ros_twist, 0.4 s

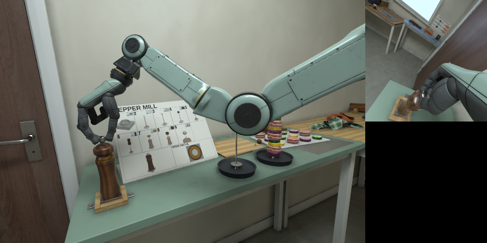R 811 135 203, 0 0 -100, 81 58 0, 16, tips 20 38 149, 31 72 150, 8 73 149, -13 52 68. Base. Camera 404 488 325, 40 -90 -19, -92 -39 -6

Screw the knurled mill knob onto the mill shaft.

twist: {linear: {x: -0.001, y: 0.001, z: 0.003}, angular: {x: 0.00, y: 0.00, z: -0.02}}
gripper: {position: 0.001}
thumb: {thumb_x: 0.000, thumb_y: 0.000, thumb_z: 0.000}
index: {index_x: 0.000, index_y: 0.000, index_z: 0.000}
middle: {middle_x: 0.000, middle_y: 0.000, middle_z: 0.000}
ring: {ring_x: 0.000, ring_y: 0.000, ring_z: 0.000}
cmd_vel: {linear: {x: 0.000, y: 0.000}, angular: {z: 0.000}}
